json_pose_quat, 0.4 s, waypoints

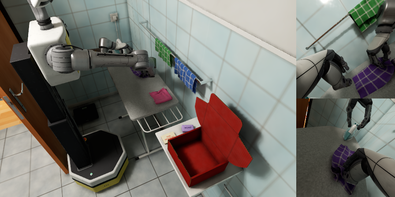R 602 132 35, 0 12 -99, 1 99 12, 0, tips 18 46 131, 25 61 135, 7 63 135, -11 59 132. L 532 280 158, 37 0 -93, -93 0 -37, 27, tips 15 -29 134, 25 -72 135, 7 -72 135, -11 -73 131. Base. Camera 183 -1079 999, 24 67 -70, 92 -39 -6
{"right": {"position": [0.602, 0.132, 0.035], "rotation": [0.001, -0.004, -0.998, -0.062], "gripper": 0.000, "thumb": [0.018, 0.046, 0.131], "index": [0.025, 0.061, 0.135], "middle": [0.007, 0.063, 0.135], "ring": [-0.011, 0.059, 0.132]}, "left": {"position": [0.532, 0.280, 0.158], "rotation": [0.135, -0.694, 0.695, -0.132], "gripper": 0.027, "thumb": [0.015, -0.029, 0.134], "index": [0.025, -0.072, 0.135], "middle": [0.007, -0.072, 0.135], "ring": [-0.011, -0.073, 0.131]}, "base": [0.000, 0.000, 0.000]}

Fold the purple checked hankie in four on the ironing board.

{"right": {"position": [0.599, 0.126, 0.048], "rotation": [0.002, -0.004, -0.998, -0.058], "gripper": 0.001, "thumb": [0.019, 0.059, 0.126], "index": [0.023, 0.052, 0.131], "middle": [0.007, 0.059, 0.133], "ring": [-0.011, 0.059, 0.131]}, "left": {"position": [0.532, 0.280, 0.159]}, "base": [0.000, -0.001, 0.000]}
